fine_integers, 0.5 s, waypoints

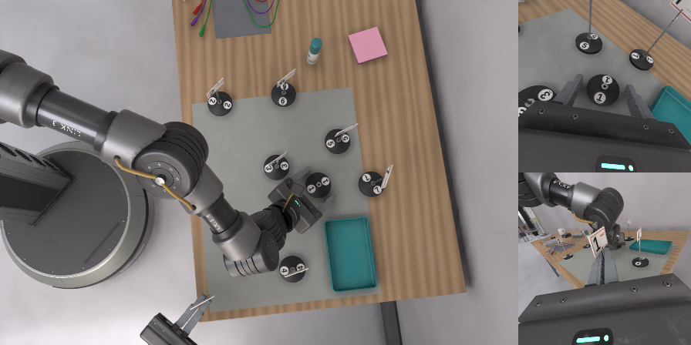R 610 200 138, 0 100 0, 100 0 0, 3. L 647 544 19, 14 81 -57, 98 -17 0, 76. Camera 623 359 1037, -10 12 -99, 78 63 0
60980,19986,13824,-12122,-12080,-12064,286,64701,54443,1905,-18069,-15162,-9380,7569

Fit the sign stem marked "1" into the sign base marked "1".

60973,19990,13845,-12130,-12086,-12060,0,64615,54459,1754,-18097,-15159,-9382,3569
